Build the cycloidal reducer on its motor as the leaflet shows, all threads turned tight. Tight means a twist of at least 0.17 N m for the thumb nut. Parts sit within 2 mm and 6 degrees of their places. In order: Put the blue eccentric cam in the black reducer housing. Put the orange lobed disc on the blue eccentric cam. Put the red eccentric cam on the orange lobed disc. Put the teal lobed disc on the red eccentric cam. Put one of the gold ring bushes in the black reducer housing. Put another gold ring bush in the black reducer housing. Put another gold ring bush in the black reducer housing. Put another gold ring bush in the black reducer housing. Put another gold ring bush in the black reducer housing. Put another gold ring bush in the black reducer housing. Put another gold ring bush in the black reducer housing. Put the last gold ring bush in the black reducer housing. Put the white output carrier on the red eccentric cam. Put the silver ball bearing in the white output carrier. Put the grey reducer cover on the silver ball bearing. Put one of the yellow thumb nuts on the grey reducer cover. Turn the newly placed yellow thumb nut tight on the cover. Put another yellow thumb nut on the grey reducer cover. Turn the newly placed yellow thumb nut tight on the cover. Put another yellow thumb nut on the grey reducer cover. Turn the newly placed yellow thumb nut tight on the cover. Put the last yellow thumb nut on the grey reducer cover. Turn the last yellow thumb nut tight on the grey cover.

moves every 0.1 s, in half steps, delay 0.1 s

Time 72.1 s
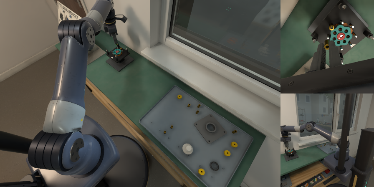C559 R447639429500600500524500403010e439566345

hold
R501510496
R501520496
R501524496
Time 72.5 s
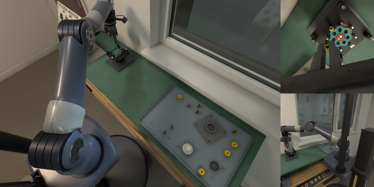C559 R448641429500600500524500403010e440566345

R499520497
R499518497
R499518497
R501520498
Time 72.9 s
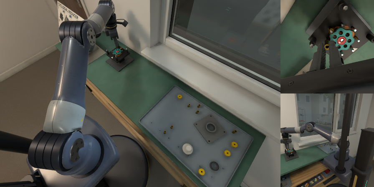C559 R448645429500600500524500403010e440568346

R501520498
R499514497
R499510497
hold
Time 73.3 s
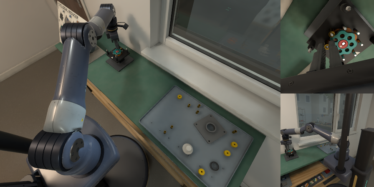C559 R448650429500600500524500403010e440570347

hold
hold
R499498497500500500510
R499498497500500500506
hold
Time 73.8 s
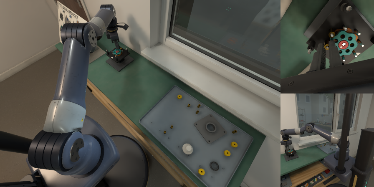C559 R448650429500600500524500403013e440570347

hold
R502488497
R503470495
R519458479500498500508
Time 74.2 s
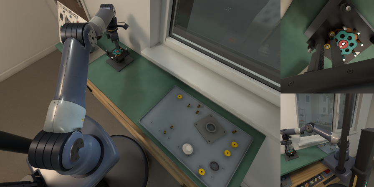C559 R448649429500600500524500403016e440570347

R545456453500496500500
R569470428500492500500
R583488414500488500500
R591502407500486500500
